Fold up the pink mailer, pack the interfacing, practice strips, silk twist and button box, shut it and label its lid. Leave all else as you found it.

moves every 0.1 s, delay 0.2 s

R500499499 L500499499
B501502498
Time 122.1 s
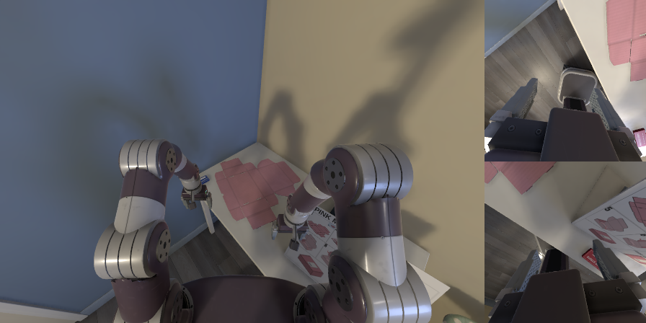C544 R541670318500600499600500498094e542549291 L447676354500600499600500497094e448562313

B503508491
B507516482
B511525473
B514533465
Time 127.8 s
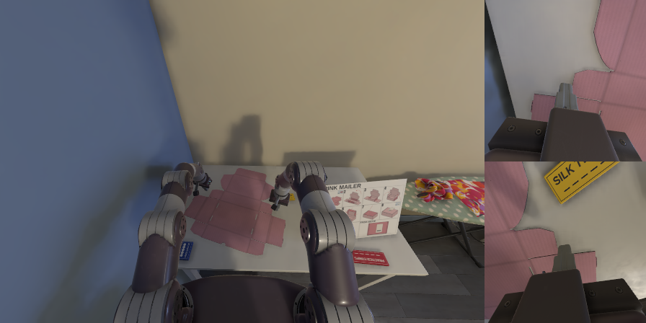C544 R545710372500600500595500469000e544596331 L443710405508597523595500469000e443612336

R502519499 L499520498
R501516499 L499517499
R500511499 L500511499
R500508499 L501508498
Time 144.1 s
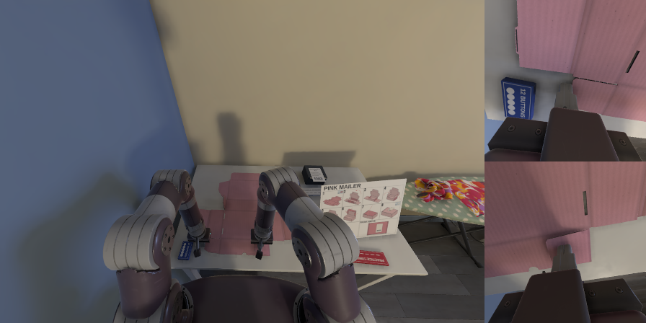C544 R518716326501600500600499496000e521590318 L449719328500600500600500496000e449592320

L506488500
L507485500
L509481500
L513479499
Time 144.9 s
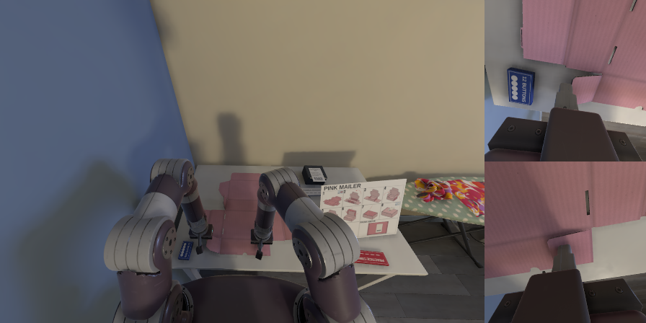C544 R519717326501600500600499496000e521590318 L453708328499600501600501496000e454581320

L537501500
L535504500
L532511500
L528517500
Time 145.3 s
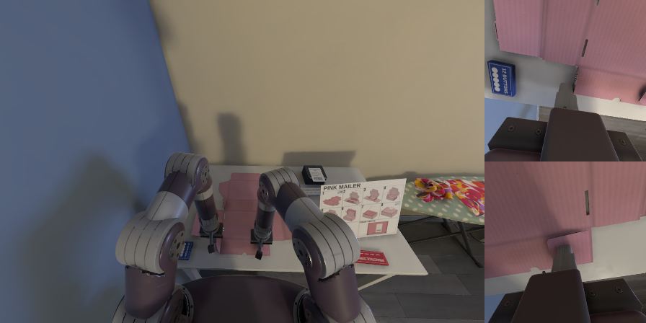C544 R518717326500600500600500496000e520590317 L466705328499600500600501496000e464578320

L523522500
L516523501
L509516501
L503507501
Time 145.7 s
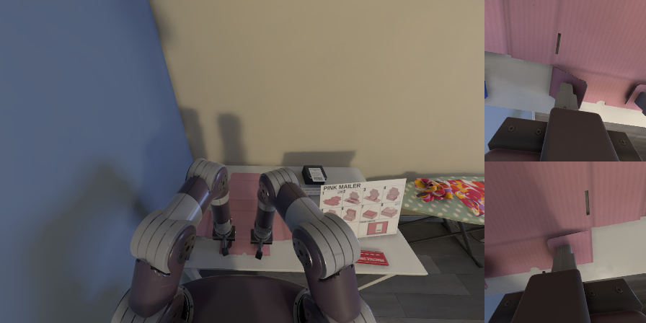C544 R518717326500600500600500496000e520590317 L477713327499600500600501496000e475586320

L501502500500500499500
hold
hold
R500493500 L500492500
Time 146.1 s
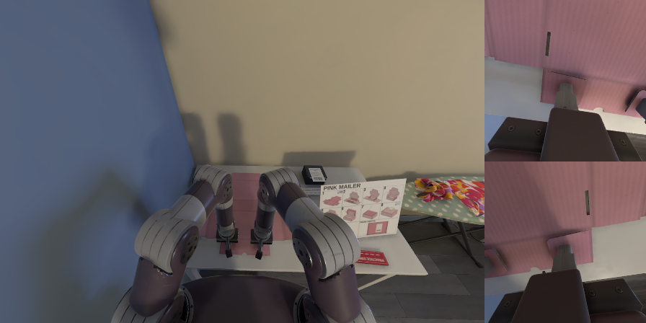C544 R518717326500600500600500496000e521590318 L479717328499600500600501496000e477590320

R500483500 L500482500
R500471500 L500471499
R500465499 L500465498
R500469499 L499469498
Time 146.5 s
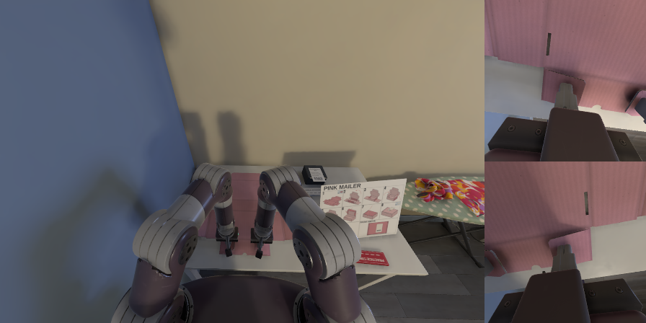C544 R518713326500600500600500496000e521587317 L480714327500600500600500496000e476587319

R501478498 L499478498
R501482499 L499483499
R500483499 L500483499500500500500
R500487498 L499487497
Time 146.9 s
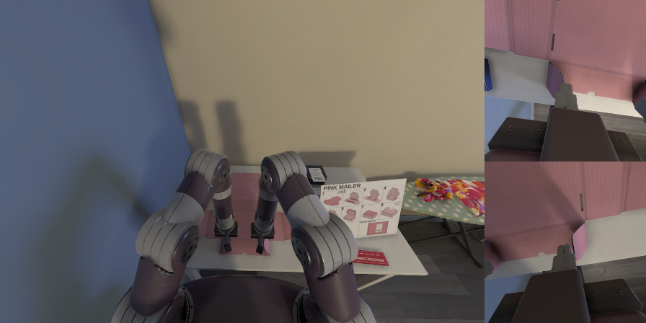C544 R518701327500600501600500496000e521574317 L480701328500600500600500496000e476574319

R501493497 L499494497
hold
hold
hold
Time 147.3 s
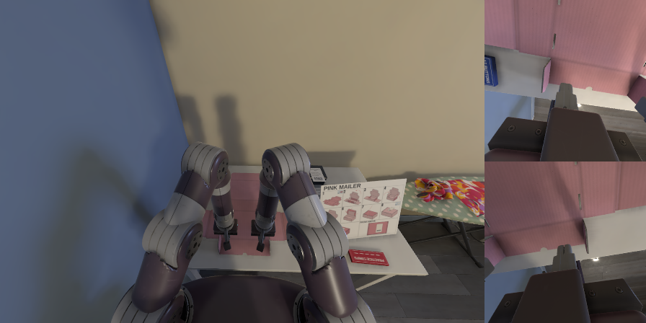C544 R518696326500600501600500496000e521569317 L480696327500600501600500496000e476569318

R501500499500499500540 L501499500500502500540
R504499499500489500540 L506499506500511500540
R508499499500477500540 L511499513500521501540
R511500499500471500540 L516498520500527502540e508504501
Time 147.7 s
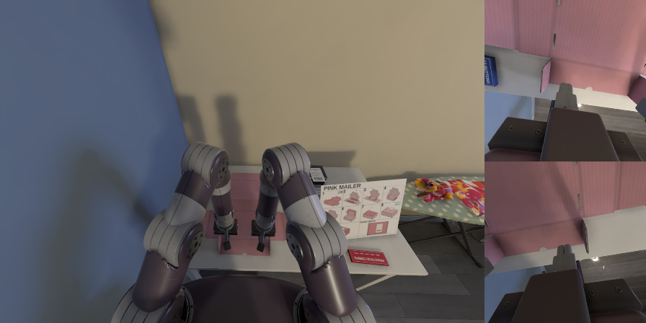C544 R518696326500600500600500497008e521569317 L480696327500600501600500495000e476569318

R512501499500469500540 L520498524500529502540e508506498
R514503497500468500521 L520498525501531502525
R514503498501468499500 L521496526501531500500
R513507498501469499500e511508500 L521499525500529500500e504506503
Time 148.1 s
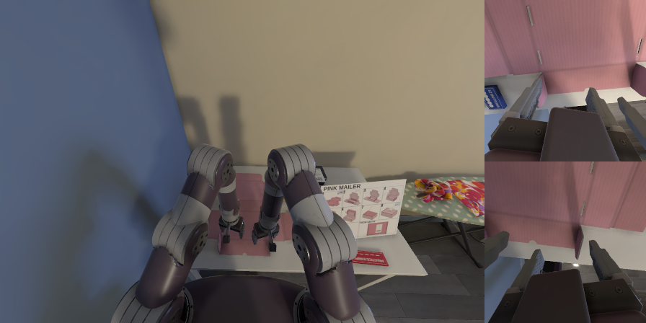C544 R522696326500600500594500535082e525570317 L486697334500600500592500461080e478572318

R511509498500469500500 L521499525500529500500
R509510498500469500500 L521501524501529500500
R507511498500469500500e504511510 L521504524501530500500e505508502
R504512498500469500500e500511513 L518511521501529500500
